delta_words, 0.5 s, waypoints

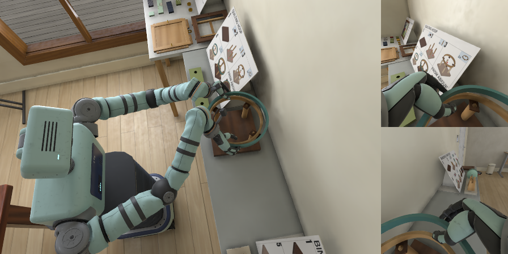R 92 857 327, 67 70 25, 15 21 -97, 25, tips 13 21 105, 18 58 106, 3 59 106. L 77 859 556, 69 69 -22, -7 -24 -97, 14, tips 13 -21 104, 13 -59 106, 5 -36 62. Base. Camera 1874, -9 90 43, 99 10 0

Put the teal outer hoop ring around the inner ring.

R left 4 down 8 away 18 tipaway 0 close 15t500499500i499495498m501493498 L left 2 down 9 away 15 tipaway 1 close 14t500500500i502512497m500499500 B500500500
